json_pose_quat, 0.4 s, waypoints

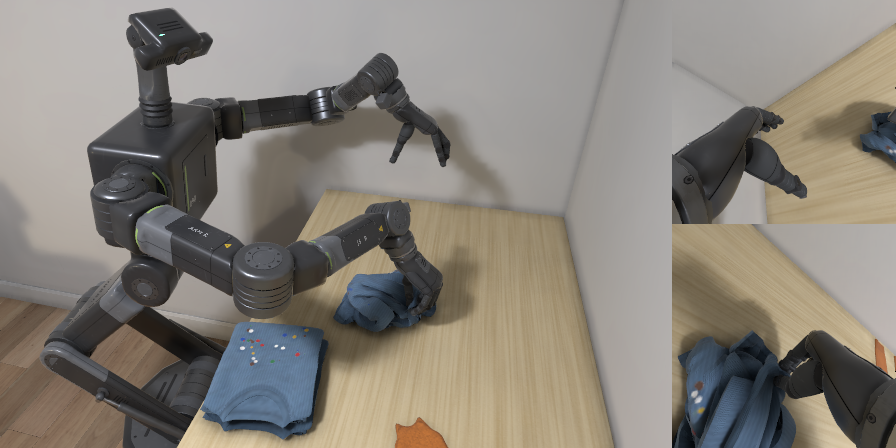R 598 -120 53, -16 4 -99, 97 -19 -17, 0, tips 15 35 125, 21 50 126, 5 50 127, -12 47 122, -28 49 109. L 589 136 273, 0 0 -100, -100 0 0, 96, tips 15 12 123, 21 -106 124, 4 -106 125, -13 -107 122, -28 -104 102. Base. Camera 536 -976 791, -11 84 -54, 99 12 -1
{"right": {"position": [0.598, -0.120, 0.053], "rotation": [0.067, -0.771, -0.631, 0.051], "gripper": 0.000, "thumb": [0.015, 0.035, 0.125], "index": [0.021, 0.050, 0.126], "middle": [0.005, 0.050, 0.127], "ring": [-0.012, 0.047, 0.122], "little": [-0.028, 0.049, 0.109]}, "left": {"position": [0.589, 0.136, 0.273], "rotation": [0.001, 0.707, -0.707, -0.001], "gripper": 0.096, "thumb": [0.015, 0.012, 0.123], "index": [0.021, -0.106, 0.124], "middle": [0.004, -0.106, 0.125], "ring": [-0.013, -0.107, 0.122], "little": [-0.028, -0.104, 0.102]}, "base": [0.000, 0.000, 0.000]}

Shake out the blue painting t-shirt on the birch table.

{"right": {"position": [0.594, -0.117, 0.111], "rotation": [0.039, -0.764, -0.644, 0.027], "thumb": [0.021, 0.075, 0.104], "index": [0.019, 0.028, 0.115], "middle": [0.005, 0.037, 0.119]}, "left": {"position": [0.589, 0.136, 0.274], "rotation": [0.001, 0.707, -0.707, -0.002]}}
